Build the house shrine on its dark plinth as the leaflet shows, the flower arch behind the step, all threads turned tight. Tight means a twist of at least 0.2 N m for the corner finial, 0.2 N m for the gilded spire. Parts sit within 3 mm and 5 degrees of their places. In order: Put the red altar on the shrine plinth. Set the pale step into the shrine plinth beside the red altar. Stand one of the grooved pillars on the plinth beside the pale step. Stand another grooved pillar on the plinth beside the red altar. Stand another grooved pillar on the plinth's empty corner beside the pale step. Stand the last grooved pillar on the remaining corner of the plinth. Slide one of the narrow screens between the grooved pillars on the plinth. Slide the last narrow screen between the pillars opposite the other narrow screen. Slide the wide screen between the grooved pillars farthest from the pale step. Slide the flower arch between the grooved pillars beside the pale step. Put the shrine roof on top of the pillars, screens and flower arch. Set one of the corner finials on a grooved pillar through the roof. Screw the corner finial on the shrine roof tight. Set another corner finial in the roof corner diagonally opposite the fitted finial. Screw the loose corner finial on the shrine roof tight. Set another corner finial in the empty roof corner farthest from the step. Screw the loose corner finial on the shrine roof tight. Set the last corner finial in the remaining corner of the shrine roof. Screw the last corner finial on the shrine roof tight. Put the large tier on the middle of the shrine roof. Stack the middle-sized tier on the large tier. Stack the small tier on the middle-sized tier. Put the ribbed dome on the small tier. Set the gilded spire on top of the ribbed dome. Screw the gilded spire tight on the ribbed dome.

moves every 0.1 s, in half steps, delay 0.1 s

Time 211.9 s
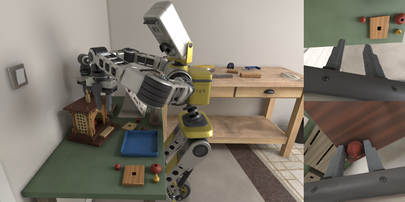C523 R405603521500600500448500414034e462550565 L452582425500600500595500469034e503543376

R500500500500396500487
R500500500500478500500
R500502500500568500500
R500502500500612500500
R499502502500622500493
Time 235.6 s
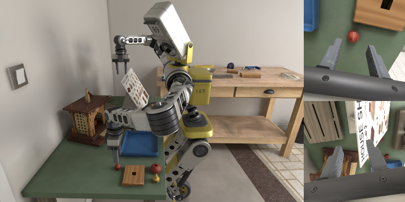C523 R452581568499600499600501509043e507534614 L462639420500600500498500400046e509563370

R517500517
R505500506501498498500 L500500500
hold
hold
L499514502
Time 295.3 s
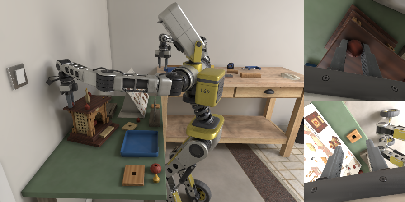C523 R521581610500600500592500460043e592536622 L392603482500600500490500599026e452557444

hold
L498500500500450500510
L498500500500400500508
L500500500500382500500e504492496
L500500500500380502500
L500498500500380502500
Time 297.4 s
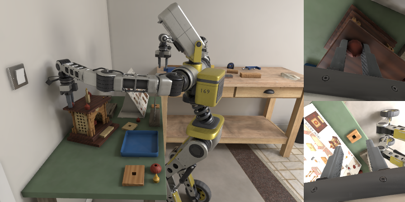C523 R521581610500600500592500460043e592536622 L392603483500600501490499599026e452557444

L500500500498450500510
L500500500498402500508e502492502
L500500500500382500500
L500500500500380502500
L500500500500378500500
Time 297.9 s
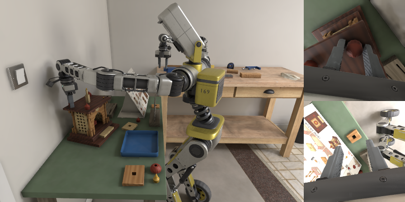C523 R521581610500600500592500460043e592537622 L392603483500600500429500571034e452556444

L500500500500378500500
L500500500500380500500
L500500500500396500487
L500500500500478500500
L500500500500568500500
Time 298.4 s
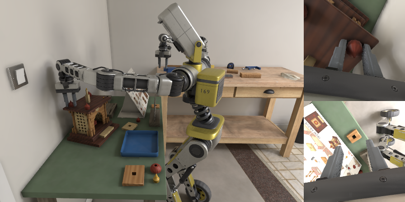C523 R521581610500600500592500460043e592536622 L392603483500600500402500479026e452556444

L500500500500612500500
L500500500500620500492
L500500500500622500500
L500500500500622500500e500494500
L500500500500620500500
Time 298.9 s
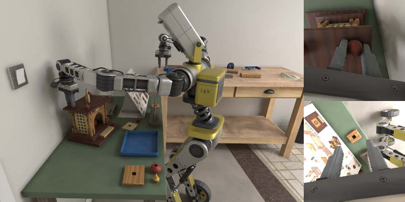C523 R521581610500600500592500460043e592536622 L392603483500600500432500573026e452556444

L500500500500612500500
L500500500500572498500
hold
L500500500500504500500
hold
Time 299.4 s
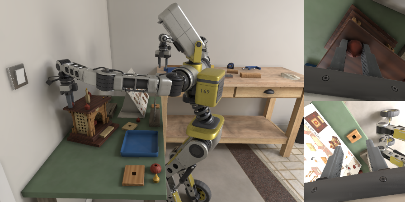C523 R521581610500600500592500460043e592536622 L392603483500600500490500599026e452556444

hold
L500500500500450500510
L500500500500400500508
L500500500500380500500
L500500500500380500500
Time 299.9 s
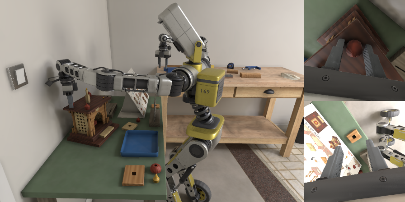C523 R521581610500600500592500460043e592536622 L392603483500600500446500584034e452556444

L500500500498380500500
L500500500498380500500
L500500500500380502500
L500500498500396502487
L500500498500478500500e500492500
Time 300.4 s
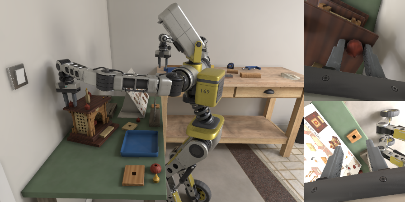C523 R521581610500600500592500460043e592536622 L392603483500600500400500490034e452556444

L500500502500568500500
L500500502500612500500
L500500500500620498492
L500500500500620498500
L500500500500622498500
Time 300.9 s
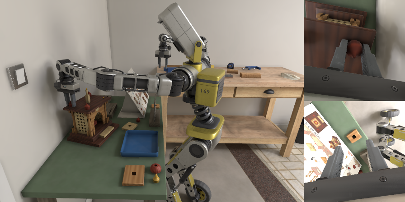C523 R521581610500600500592500460043e592536622 L392603482500600500411500546026e452556444

L500500500500622498500
L500500500500612498500
L500500500500570500500
L500500500500526500500
hold
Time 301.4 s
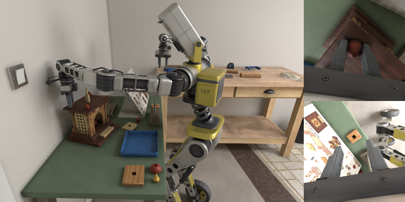C523 R521581610500600500592500460043e592536622 L392604483500600500489500599026e452557444

hold
L500500500500450500510
L500500500500400500508
L500500500500382500500
L500500500500380500500
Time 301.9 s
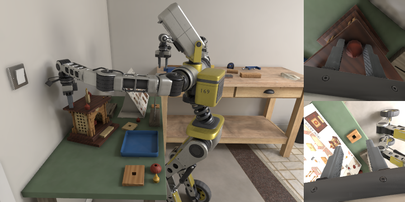C523 R521581610500600500592500460043e592536622 L392603482500600500446500584034e452557444

L500500500500380500500e502494498
L500500500500380500500
L500500500498380500500
L500500500500396500487
L500500500500478500500
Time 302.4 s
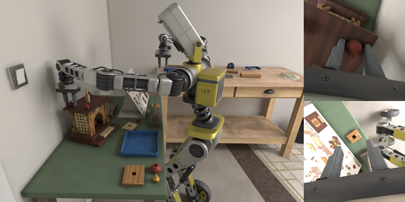C523 R521581610500600500592500460043e592536622 L392604483500600500400500490034e452556444

L500500500500568500500
L500500500500612500500
L500500500500620500492
L500500500500620500500
L500500500500620500500
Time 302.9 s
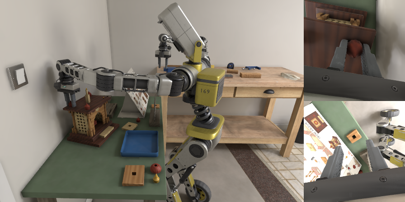C523 R521581610500600500592500460043e592536622 L392604483500600500411500546026e452556444

L500500500500620498500
L500500500500614498500
L500500500500572500500
L500500500500526500500
hold
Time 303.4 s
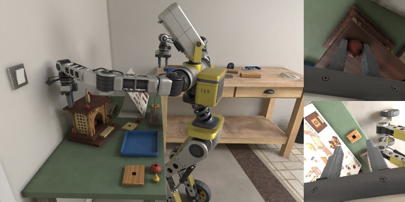C523 R521581610500600500592500460043e592536622 L392604483500600500489500599026e452557444

hold
L500500500500450500510e502494498
L500500500500402500508
L500500500500382500500
L500500500500380500500
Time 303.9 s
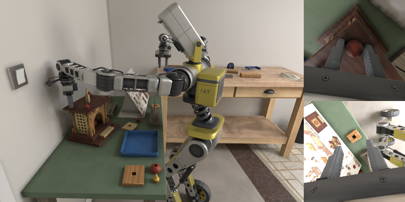C523 R521581610500600500592500460043e592536622 L392604483500600500447500585034e452556444

L500500500500378500500
L500500500500380500500
L500500500500380500500
L500500500500396500487e502494498
L500500500500478500500
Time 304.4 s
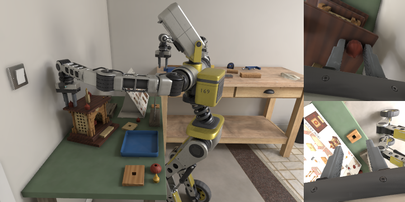C523 R521581610500600500592500460043e592536622 L392604483500600500400500490034e452556444

L500500500500568500500
L500500500500612500500
L500500500500620500500
L500500500500620500492
L500500500500622500500
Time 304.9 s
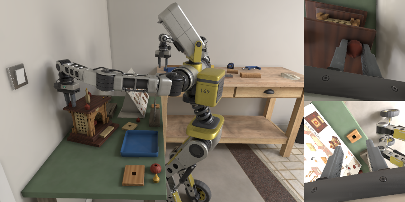C523 R521581610500600500592500460043e592536622 L392604483500600500411500546026e452556444

L500500500500622500500
L500500500500612500500
L500500500500570500500
L500500500500526500500
hold
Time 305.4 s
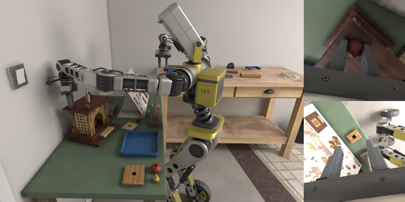C523 R521581610500600500592500460043e592536622 L392604483500600500489500599026e452557444

hold
L500500500500450500510
L500500500500402500508e502490500
L500500500500382500500
L500498500500380502500
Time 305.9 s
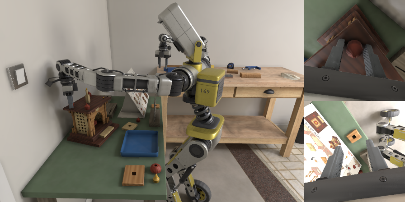C523 R521581610500600500592500460043e592537622 L392604483500600500447500585034e453556444

L500500500500378500500
L500500498500378500500
L500500500500380500500
L500500500500396500487
L500500500500478500500
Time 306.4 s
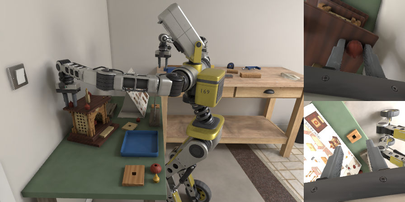C523 R521581610500600500592500460043e592537622 L392604483500600500400500490034e453556444

L500500500500568500500
L500500500500612500500
L500500500500620500500
L500500500500622500492
L500500500500622500500
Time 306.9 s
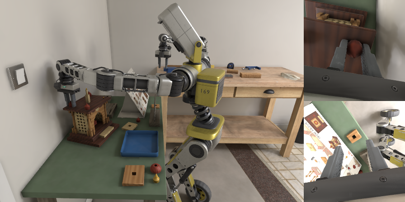C523 R521581610500600500592500460043e592537622 L392604483500600500417500556026e452556444

L500500500500620500500
L500500500500612500500
L500500500500572500500
hold
L500500500500504500500
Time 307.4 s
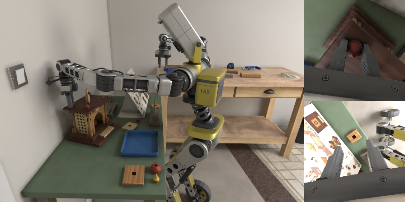C523 R521581610500600500592500460043e592537622 L392604483500600500488500599026e452557444

hold
L500500500500492500510
L500500500500450500508
L500500500500406500500e502492498
L500500500500384500500
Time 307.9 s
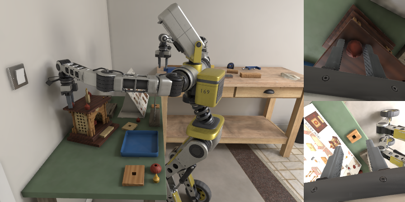C523 R521581610500600500592500460043e592536622 L392604483500600500466500594034e452556444

L500500500500380500500
L500500500500380500500
L500500500500380500500
L500500500500380502500
L500500500498396502487
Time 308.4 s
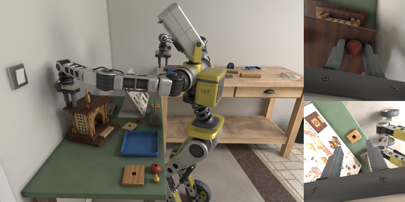C523 R521581610500600500592500460043e592536622 L392604483500600500403500522034e452556444

L500500500500478500500
L500500500500566500500
L500500500500612500500
L500500500500620498492
L500500500500620498500
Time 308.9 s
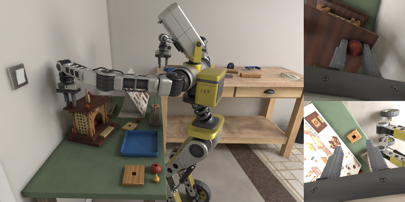C523 R521581610500600500592500460043e592536622 L392604483500600500407500536026e452557444

L500500500500622498500
L500500500500622498500
L500500500500612500500e502494498
L500500500500570500500
L500500500500526500500
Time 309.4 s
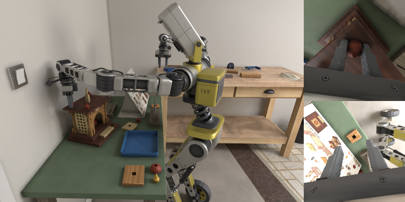C523 R521581610500600500592500460043e592536622 L392604483500600500485499599026e452556444

hold
hold
L500500500500450500510
L500500500500400500508
L500500500500382500500
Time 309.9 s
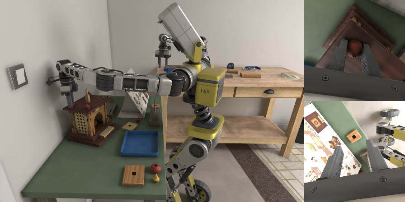C523 R521581610500600500592500460043e592536622 L392604483500600500476499597034e452556444

L500500498498380500500
L500500498498380500500
L500500500500380500500
L500500500500380502500
L500500500500396502487
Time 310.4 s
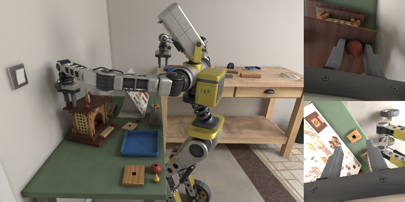C523 R521581610500600500592500460043e592536622 L392604483500600500401500511034e452556444

L500500500500478500500
L500500500500568500500
L500500500500612500500
L500500500500620498500e500494504
L500500500500620498492
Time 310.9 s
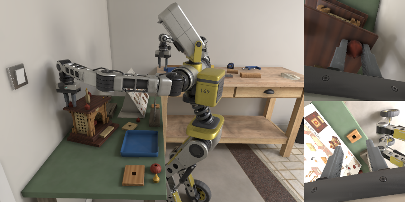C523 R521581610500600500592500460043e592536622 L392604483499600500407500536026e452556444

L500500500500620498500
L500500500500620498500
L500500500500612498500
L500500500500572500500
L500500500500528500500
